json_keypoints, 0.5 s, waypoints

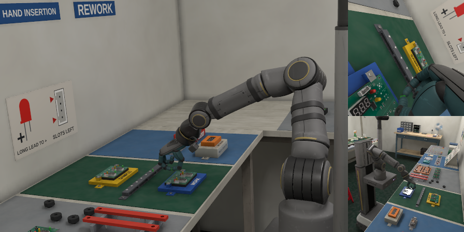R 510 -129 41, 8 -20 -98, 97 25 3, 0, tips 14 31 91, 16 45 91, 5 37 58. Camera -210 995 527, 51 -83 -23, -86 -51 -7
{"arm": {"points": [501.1, -104.8, 158.5, 500.8, -131.4, 41.0, 520.2, -126.4, 41.6], "thumb": [14.2, 30.8, 90.6], "index": [15.7, 45.2, 91.4], "middle": [5.4, 36.5, 57.7]}}

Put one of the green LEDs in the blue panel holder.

{"arm": {"points": [441.7, -113.2, 151.3, 459.4, -135.1, 34.2, 473.0, -120.4, 35.2], "thumb": [14.5, 32.0, 90.4], "index": [16.0, 43.3, 90.5], "middle": [5.3, 36.5, 58.4]}}
